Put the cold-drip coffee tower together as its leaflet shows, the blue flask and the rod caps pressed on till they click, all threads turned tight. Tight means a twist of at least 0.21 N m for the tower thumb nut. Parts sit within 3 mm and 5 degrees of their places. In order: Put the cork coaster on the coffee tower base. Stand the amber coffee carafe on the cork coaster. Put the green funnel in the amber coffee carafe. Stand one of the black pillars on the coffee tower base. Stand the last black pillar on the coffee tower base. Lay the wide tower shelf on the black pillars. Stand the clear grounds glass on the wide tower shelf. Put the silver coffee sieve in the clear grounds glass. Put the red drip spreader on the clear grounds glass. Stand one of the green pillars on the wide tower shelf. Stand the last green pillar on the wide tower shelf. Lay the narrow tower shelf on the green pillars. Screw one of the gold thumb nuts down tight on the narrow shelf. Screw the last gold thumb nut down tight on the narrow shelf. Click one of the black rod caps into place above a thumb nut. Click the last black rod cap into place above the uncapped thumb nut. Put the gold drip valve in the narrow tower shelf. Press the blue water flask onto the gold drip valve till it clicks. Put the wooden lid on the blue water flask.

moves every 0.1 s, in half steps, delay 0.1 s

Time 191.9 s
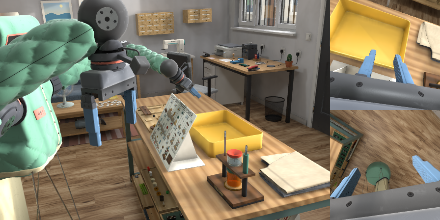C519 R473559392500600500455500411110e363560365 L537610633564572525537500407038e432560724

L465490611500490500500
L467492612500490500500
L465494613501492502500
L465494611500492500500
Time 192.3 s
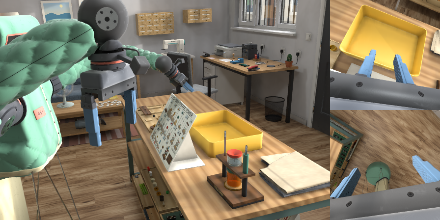C519 R473559392500600500455500411110e363560365 L530608656562572529543500410038e414564737

L467496612500490500500
L467498609500490500500e428518535
L467500609500492500500e423516533
L467508609500492500500
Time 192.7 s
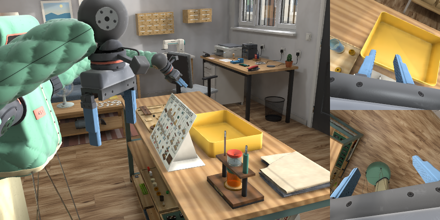C519 R473559392500600500455500411110e363560365 L523608680560572533549500413038e395569746

L467518609500492500500
L467528604500492500500
L468538601500492500500
L469546602500492500500
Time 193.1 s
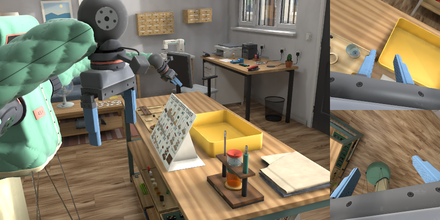C519 R473559393500600500455500411110e363560365 L516615703558573537554500416038e378576752

L469548600500492500500
L469550597500492500500
L469550597500492500500
L468550598500492500500
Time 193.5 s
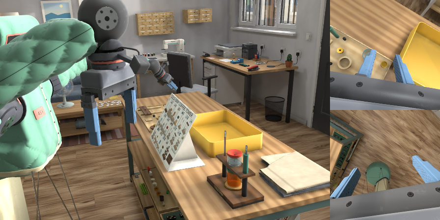C519 R473559393500600500455500411110e363560365 L510626724556573540558500419038e364581754

L468550598502492499500
L468550595502492499500
L468550598500492500500
L469548597500494500500e466514500
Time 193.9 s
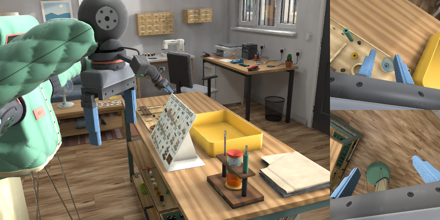C519 R473559393500600500455500411110e363560365 L504637745554573543563500422038e353584755

L468550598e467514499
L470548594e472512498
L470548594e476506499
L472544584e483506499
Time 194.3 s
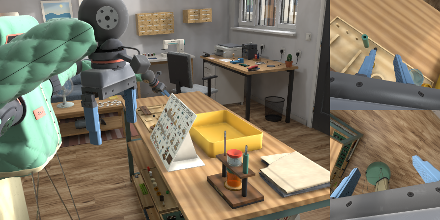C519 R473559393500600500455500411110e363560365 L498648766553572544564500423038e344587755

L476538570
L485522547
L489514530
L493504514
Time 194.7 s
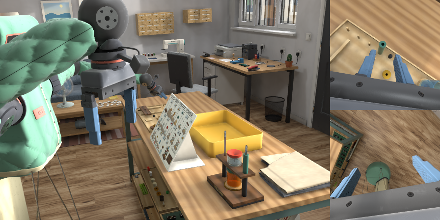C519 R473559393500600500455500411110e363560365 L494655778553572544564500423038e341587754

hold
hold
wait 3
L500496497
L500496494
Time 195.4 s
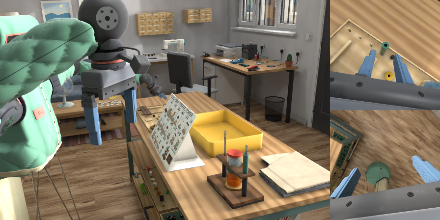C519 R473559393500600500455500411110e363560365 L494655778553572544564500423038e341587754

hold
hold
L505514506
L513532512
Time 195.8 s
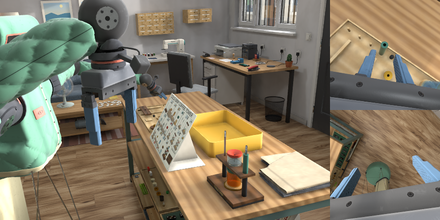C519 R473559393500600500455500411110e363560365 L494656778553572544564500423038e342587755

L519542516
L519546516500498500500
L518544519
L520538517
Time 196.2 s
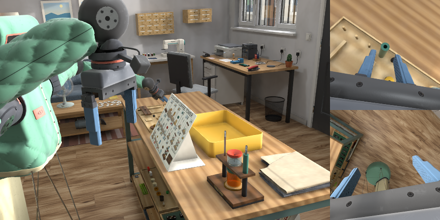C519 R473559393500600500455500411110e363560365 L499666781553573544565500424038e350586755

L517530517
L519522516
L513516512
L508510506
